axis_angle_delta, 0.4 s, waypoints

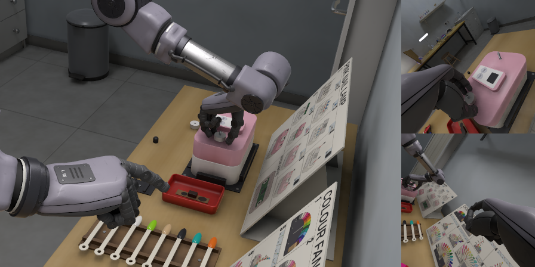R 329 -200 293, 35 33 -88, 64 60 48, 0, tips 32 78 95, 26 110 122, 5 41 64, -11 37 59, -27 36 54. L 328 325 117, 0 0 -100, 92 -40 0, 34, tips 15 -23 124, 23 -72 126, 5 -71 125, -11 -40 66, -27 -38 59. Base. Camera 539 -686 759, -21 82 -53, 95 30 10

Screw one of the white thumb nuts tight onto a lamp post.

right position: 0.0 0.0 0.0; thumb: 0.0 0.1 0.0; index: 0.0 0.0 0.0; middle: 0.0 0.0 0.0; ring: 0.0 0.0 0.0; little: 0.0 0.0 0.0
left position: 0.0 0.0 0.0; rotation: 0.08 -0.15 -0.99 0.4; gripper: 2.3; thumb: 0.0 -0.5 0.0; index: -0.1 0.7 0.0; middle: 0.0 0.5 0.0; ring: 0.0 0.0 0.0; little: 0.0 0.0 0.0
base: 0.0 0.0 0.0
